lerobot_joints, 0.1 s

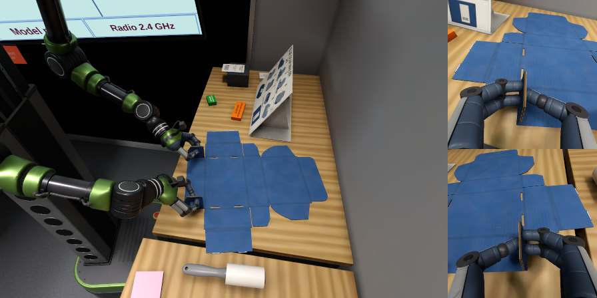R joints 8 -25 103 62 -57 37, 441 -173 45, 73 3 -68, 2 -100 -2, 0, tips 0 -8 128, 12 7 130, -12 8 129. L joints -29 -23 98 52 -21 58, 444 46 43, 80 -1 -60, -1 -100 1, 0, tips 0 8 128, 12 -7 130, -12 -9 129. Torso joints 780. Base. Camera 506 -599 750, 3 68 -73, 100 -5 0
{"right_j1.pos": 8.1, "right_j2.pos": -25.2, "right_j3.pos": 102.6, "right_j4.pos": 61.5, "right_j5.pos": -56.5, "right_j6.pos": 36.7, "right_grip.pos": 0, "right_thumb_x.pos": 0.0, "right_thumb_y.pos": -8.3, "right_thumb_z.pos": 128.5, "right_index_x.pos": 11.5, "right_index_y.pos": 7.3, "right_index_z.pos": 130.3, "right_middle_x.pos": -11.5, "right_middle_y.pos": 8.1, "right_middle_z.pos": 129.4, "left_j1.pos": -28.5, "left_j2.pos": -22.7, "left_j3.pos": 97.7, "left_j4.pos": 51.8, "left_j5.pos": -21.2, "left_j6.pos": 57.5, "left_grip.pos": 0, "left_thumb_x.pos": 0.0, "left_thumb_y.pos": 8.3, "left_thumb_z.pos": 128.2, "left_index_x.pos": 11.5, "left_index_y.pos": -7.2, "left_index_z.pos": 130.2, "left_middle_x.pos": -11.5, "left_middle_y.pos": -8.8, "left_middle_z.pos": 129.3, "t1.pos": 779.8, "forward.pos": 0.0, "left.pos": 0.0, "turn_left.pos": 0.0}

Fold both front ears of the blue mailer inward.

{"right_j1.pos": 8.9, "right_j2.pos": -26.9, "right_j3.pos": 99.1, "right_j4.pos": 70.7, "right_j5.pos": -50.7, "right_j6.pos": 22.0, "right_grip.pos": 0, "right_thumb_x.pos": 0.0, "right_thumb_y.pos": 8.7, "right_thumb_z.pos": 115.5, "right_index_x.pos": 11.5, "right_index_y.pos": -5.7, "right_index_z.pos": 121.3, "right_middle_x.pos": -11.5, "right_middle_y.pos": -4.0, "right_middle_z.pos": 123.2, "left_j1.pos": -28.9, "left_j2.pos": -22.9, "left_j3.pos": 96.7, "left_j4.pos": 55.8, "left_j5.pos": -19.0, "left_j6.pos": 52.0, "left_grip.pos": 0, "left_thumb_x.pos": 0.0, "left_thumb_y.pos": -8.7, "left_thumb_z.pos": 115.2, "left_index_x.pos": 11.5, "left_index_y.pos": 5.8, "left_index_z.pos": 121.2, "left_middle_x.pos": -11.5, "left_middle_y.pos": 4.2, "left_middle_z.pos": 122.3, "t1.pos": 779.6, "forward.pos": 0.0, "left.pos": 0.0, "turn_left.pos": 0.0}
